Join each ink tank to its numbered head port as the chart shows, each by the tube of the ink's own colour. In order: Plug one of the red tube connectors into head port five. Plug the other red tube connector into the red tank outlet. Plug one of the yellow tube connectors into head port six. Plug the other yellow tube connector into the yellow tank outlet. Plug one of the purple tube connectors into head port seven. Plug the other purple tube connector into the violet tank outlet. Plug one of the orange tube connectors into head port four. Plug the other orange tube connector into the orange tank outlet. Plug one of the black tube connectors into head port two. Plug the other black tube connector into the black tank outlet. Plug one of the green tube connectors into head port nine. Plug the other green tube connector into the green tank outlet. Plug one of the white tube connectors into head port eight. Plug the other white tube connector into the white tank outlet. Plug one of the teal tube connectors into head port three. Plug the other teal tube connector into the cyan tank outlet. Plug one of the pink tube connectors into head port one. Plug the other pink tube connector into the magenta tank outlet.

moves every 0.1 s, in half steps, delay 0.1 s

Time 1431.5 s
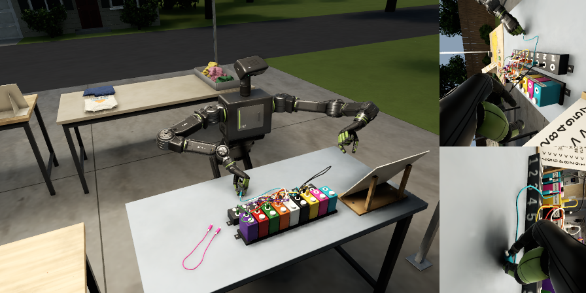C529 R518727538490581442598500483001t515536624i516559626m507545563r490543557l478541552e426670579 L641675540494571430600500491013t515473624i516434626m507456574r490460566l479461559e658663637

R488492502502468499500i501491497
R484498502502466499500t501509497r500499500
R484498502503464501500i501490497
R485498501503464501500t501508497i501492497
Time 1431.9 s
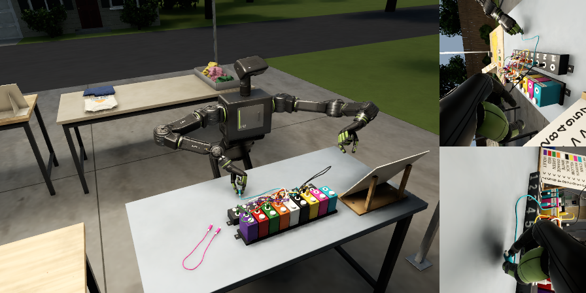C529 R516725538502581442600500503001t515535625i516559626m507545564r490543557l478541552e421667584 L641674540494571429600500491013t515473624i516434626m507456574r490460566l479461559e658663637

R485498499502464499500t501509497i502491497
R484498497502462499500t501510497i502489496r499501500
R485498499502462499500t501509497i501491497
R487498500503462501500
